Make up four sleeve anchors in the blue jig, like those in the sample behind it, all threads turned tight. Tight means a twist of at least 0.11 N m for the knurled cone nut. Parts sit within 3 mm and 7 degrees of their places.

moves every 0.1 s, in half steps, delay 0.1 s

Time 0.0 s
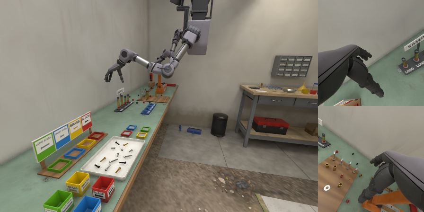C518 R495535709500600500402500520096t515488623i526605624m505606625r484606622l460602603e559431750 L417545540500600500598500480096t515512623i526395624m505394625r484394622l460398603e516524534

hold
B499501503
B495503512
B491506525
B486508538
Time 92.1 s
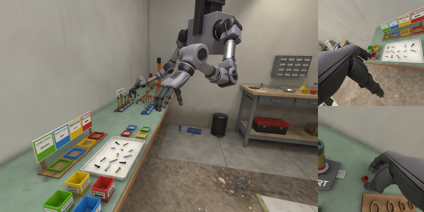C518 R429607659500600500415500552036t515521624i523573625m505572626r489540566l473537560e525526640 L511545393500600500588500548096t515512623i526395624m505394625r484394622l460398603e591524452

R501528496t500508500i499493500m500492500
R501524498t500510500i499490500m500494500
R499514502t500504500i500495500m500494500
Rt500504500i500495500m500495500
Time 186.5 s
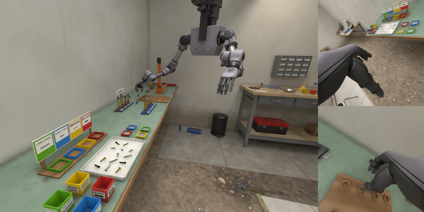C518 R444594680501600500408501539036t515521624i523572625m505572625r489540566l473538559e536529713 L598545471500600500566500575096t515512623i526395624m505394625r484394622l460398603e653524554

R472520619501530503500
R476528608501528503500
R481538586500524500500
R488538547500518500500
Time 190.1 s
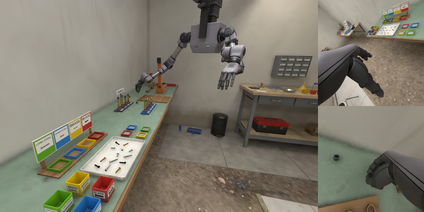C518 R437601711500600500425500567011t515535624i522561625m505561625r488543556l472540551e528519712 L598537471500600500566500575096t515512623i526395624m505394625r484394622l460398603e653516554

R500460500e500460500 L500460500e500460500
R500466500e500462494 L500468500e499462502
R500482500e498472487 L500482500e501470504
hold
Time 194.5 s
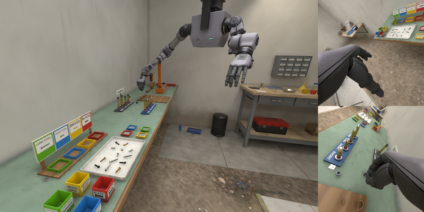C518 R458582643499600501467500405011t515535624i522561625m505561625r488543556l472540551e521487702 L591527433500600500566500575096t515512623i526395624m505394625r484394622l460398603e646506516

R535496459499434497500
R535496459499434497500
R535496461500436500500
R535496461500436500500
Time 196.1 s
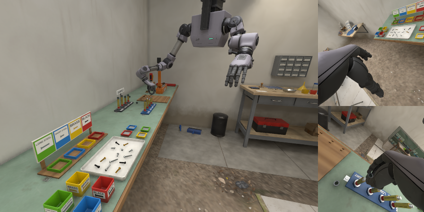C518 R482586616501600499598499482011t515535624i522561625m505561625r488543556l472540551e523514656 L591527433500600500566500575096t515512623i526395624m505394625r484394622l460398603e646506516

hold
hold
hold
hold
hold
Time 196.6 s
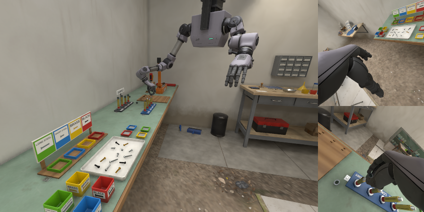C518 R482586616500600500599500484011t515535624i522561625m505561625r488543556l472540551e523515654 L591527433500600500566500575096t515512623i526395624m505394625r484394622l460398603e646506516

hold
R499500502
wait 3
R499508502501500498500
R497516501501500496500
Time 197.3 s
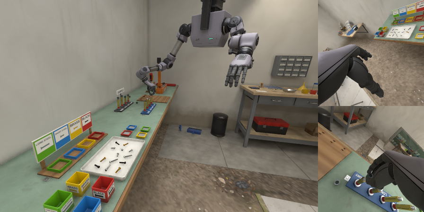C518 R482587616500600500599500484011t515535624i522561625m505561625r488543556l472540551e523515654 L591527433500600500566500575096t515512623i526395624m505394625r484394622l460398603e646506516

R498518499499500496500
R498516499
R499514502501500498500
R500512500
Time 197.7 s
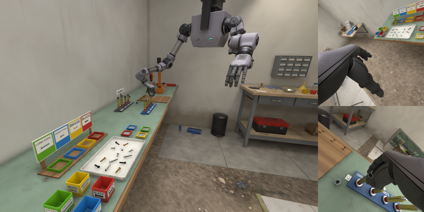C518 R482590616503600500599497484011t515535624i522561625m505561625r488543556l472540551e522514651 L591527433500600500566500575096t515512623i526395624m505394625r484394622l460398603e646506516

hold
hold
hold
R502502501501518504500
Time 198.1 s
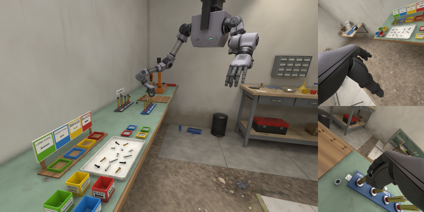C518 R482591616503600500599497484011t515535624i522561625m505561625r488543556l472540551e521514649 L591527433500600500566500575096t515512623i526395624m505394625r484394622l460398603e646506516

R504502501500542506500
R503502503500572506500
R501502503501594503500
R503502503500606500500
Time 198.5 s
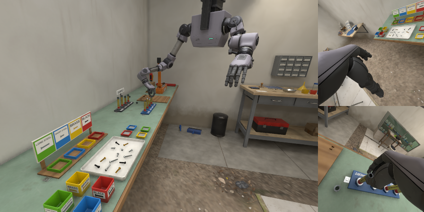C518 R482592616499600501585501448011t515535624i522561625m505561625r488543556l472540551e524514660 L591527433500600500566500575096t515512623i526395624m505394625r484394622l460398603e646506516

R504502501498610499500
R504502501497610501500
R504502501497608501500
R504502499497606501500
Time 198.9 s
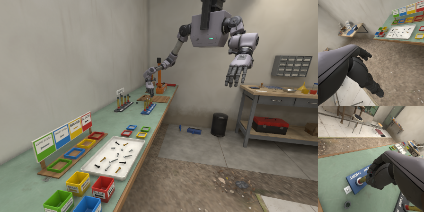C518 R483592617500600501522501403011t515535624i522561625m505561625r488543556l472540551e532510681 L591527433500600500566500575096t515512623i526395624m505394625r484394622l460398603e646506516

R504502499499606502500
R503502497499602502500
R503502497499598502500
R503502497499600502500
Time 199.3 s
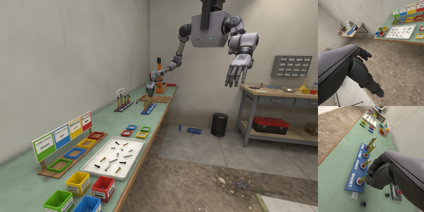C518 R483592616501600501457501410011t515535624i522561625m505561625r488543556l472540551e549512686 L591527433500600500566500575096t515512623i526395624m505394625r484394622l460398603e646506516

R501502496499598502500
R499502496501600503500t503511497i500494498
R499502496501604503500
R501502498502608501500
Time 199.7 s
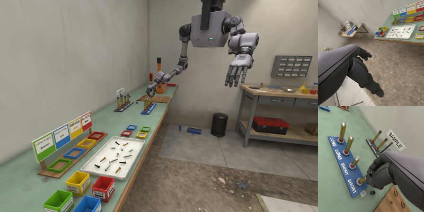C518 R483592616501600500405501470011t515535624i522561625m505561625r488543556l472540551e565519675 L591527433500600500566500575096t515512623i526395624m505394625r484394622l460398603e646506516

R499502497502612501500
R497502497502608501500
R499502497502608501500
R498502499502608501500
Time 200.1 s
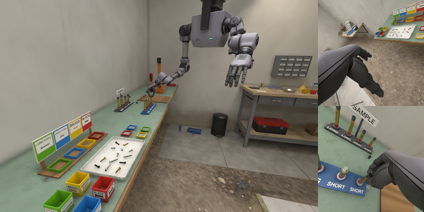C518 R483592615500600499412501548011t515535624i522561625m505560625r488543556l472540551e567523656 L591527433500600500566500575096t515512623i526395624m505394625r484394622l460398603e646506516

R498502499502610501500
R498502499503608499500
R497500501503608499500
R497500501503584499500
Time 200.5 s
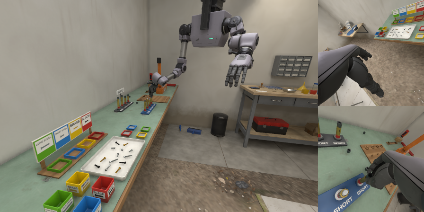C518 R482592615499600499474501597011t515535624i522561625m505560625r488543556l472540551e556524639 L591527433500600500566500575096t515512623i526395624m505394625r484394622l460398603e646506517

R500500500501542498500
R500500500501512498500
hold
hold
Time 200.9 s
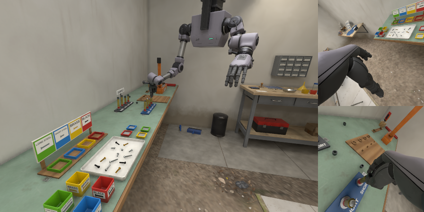C518 R482592615500600500503500600011t515534624i522561625m505560625r488543556l472540551e547523634 L591527433500600500566500575096t515512623i526395624m505394625r484394622l460398603e646506516

R502500501500496500500t501506498i500497499m500498499
R504500501500494500500t500499500i500499500m500499500
R504500501500488500500i500501500m500501500
R500500500500476500500
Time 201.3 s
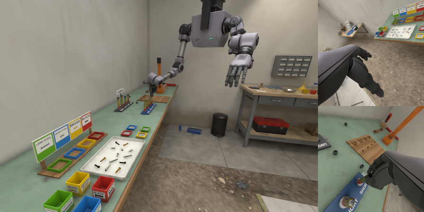C518 R483592615500600500499500600013t515533624i522561625m505561625r488543556l472540551e547523634 L591527433500600500566500575096t515512623i526395624m505394625r484394622l460398603e646506516

R500502500500456500500t500500499i500501500m500501500
R502502501500434500500t500499500i500501500m500502500
R504502501500412500500t500496500i500504500m500504500
R501500503500398500500i500503500
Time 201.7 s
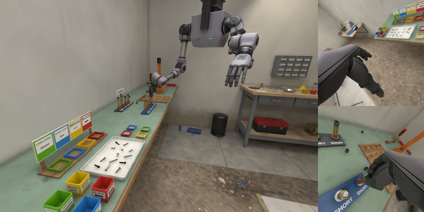C518 R483592615500600500461500592016t516532624i522563625m505563625r488543556l472540551e554524638 L591527433500600500566500575096t515512623i526395624m505394625r484394622l460398603e646506516

R501500503499390502500t500497500m500502500r500499502l500499501
R499500502497388501500t500498500r500499505l500499504
R501500503497386501500r500499505l501498505
R499498502497386501500m500501500r500499506l500499505
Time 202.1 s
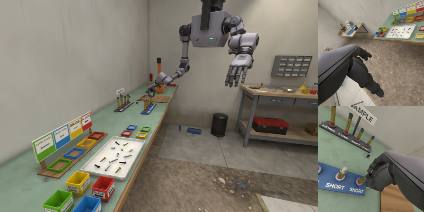C518 R483592615501600500406501534022t515528624i522566625m505566625r488541559l473539554e567524655 L591527433500600500566500575096t515512623i526395624m505394625r484394622l460398603e646506516

R499498502497388501500i500501500r500499505l500499504
R499498502497386501500r500499504
R499498502498394499500
R497498501498400499500r500500501l500500501
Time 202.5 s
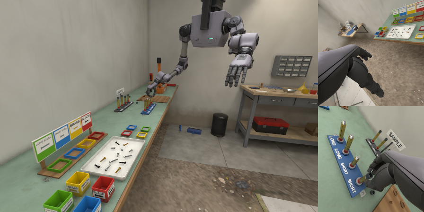C518 R483592616500600501412501453024t515528624i522566625m505566625r489540565l473538559e565519674 L591527433500600500566500575096t515512623i526395624m505394625r484394622l460398603e646506516

R496498499498404499500r500500501
R497498501498402499500
R498498499499400497500
R498498499499396497500
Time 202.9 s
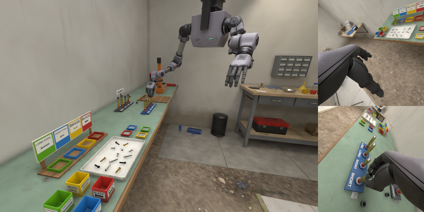C518 R483592616499600501465501406024t515528624i522566625m505566625r489540566l473538559e550513686 L591527433500600500566500575096t515512623i526395624m505394625r484394622l460398603e646506516

R497496497497392497500
R499496497497388497500
R497496497499386497500
R499498497501388498500
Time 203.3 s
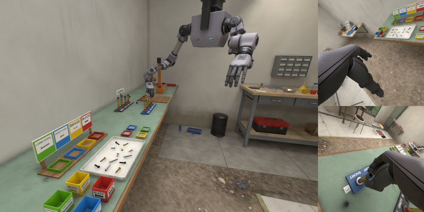C518 R482592616498600500542501409024t515528624i522567625m505566625r489540566l473538559e532510681 L591527433500600500566500575096t515512623i526395624m505394625r484394622l460398603e646506516

R499498496501386496500
R501498496501386496500
R501496496501406496500
R501496498503448497500
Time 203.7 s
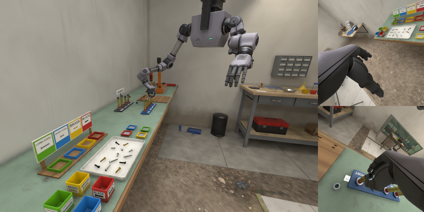C518 R482592616499600499595500470024t515528624i522567625m505566625r489540566l473538559e523514658 L591527433500600500566500575096t515512623i526395624m505394625r484394622l460398603e646506517

R500498500503482499500
hold
hold
Rt500502500i500498500m500498500
